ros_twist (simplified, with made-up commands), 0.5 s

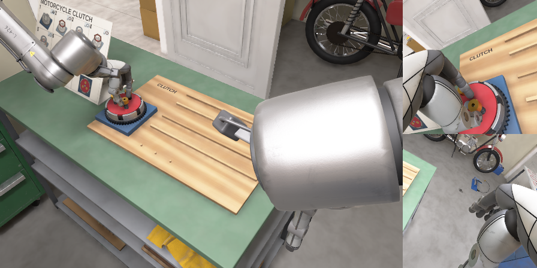R 535 -318 304, 0 0 -100, 100 0 0, 104, tips 9 -10 133, 25 112 135, 7 113 135, -11 113 131. L 570 302 96, 0 -1 -100, -85 -53 0, 13, tips 15 -30 134, 16 -72 136, 7 -46 79, -11 -43 71. Camera 283 -391 659, 45 55 -71, 76 -65 -2

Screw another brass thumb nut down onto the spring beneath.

right_twist: {linear: {x: 0.000, y: -0.001, z: -0.001}, angular: {x: 0.00, y: 0.00, z: 0.00}}
right_gripper: {position: 0.104}
right_thumb: {thumb_x: 0.000, thumb_y: 0.000, thumb_z: 0.000}
right_index: {index_x: 0.000, index_y: 0.000, index_z: 0.000}
right_middle: {middle_x: 0.000, middle_y: 0.000, middle_z: 0.000}
right_ring: {ring_x: 0.000, ring_y: 0.000, ring_z: 0.000}
left_twist: {linear: {x: -0.003, y: -0.002, z: 0.002}, angular: {x: 0.00, y: 0.00, z: 1.52}}
left_gripper: {position: 0.013}
left_thumb: {thumb_x: 0.000, thumb_y: 0.000, thumb_z: 0.000}
left_index: {index_x: 0.000, index_y: 0.000, index_z: 0.000}
left_middle: {middle_x: 0.000, middle_y: 0.000, middle_z: 0.000}
left_ring: {ring_x: 0.000, ring_y: 0.000, ring_z: 0.000}
